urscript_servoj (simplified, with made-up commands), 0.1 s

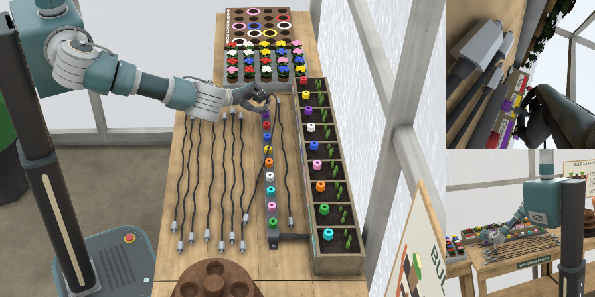R joints 65 19 -115 81 -17 -80 48, 650 -79 72, 65 -71 -29, 75 65 10, 1, tips 15 35 105, 18 58 107, 7 45 63, -10 43 56, -22 42 51. Torso joints 762. Base. Camera -40 -1353 1192, 28 69 -67, 92 -40 -3
servoj([1.1396, 0.3293, -2.0023, 1.4081, -0.3017, -1.3913, 0.8355])
rq_move(252)
set_thumb([0.015, 0.035, 0.105])
set_index([0.018, 0.058, 0.107])
set_middle([0.007, 0.045, 0.063])
set_ring([-0.010, 0.043, 0.056])
set_little([-0.022, 0.042, 0.051])
set_torso([0.762])
set_base([0.000, 0.000, 0.0000])

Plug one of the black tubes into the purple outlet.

servoj([1.1431, 0.3324, -2.0005, 1.4177, -0.2980, -1.3941, 0.8294])
rq_move(255)
set_thumb([0.020, 0.053, 0.096])
set_index([0.023, 0.041, 0.096])
set_little([-0.021, 0.042, 0.051])
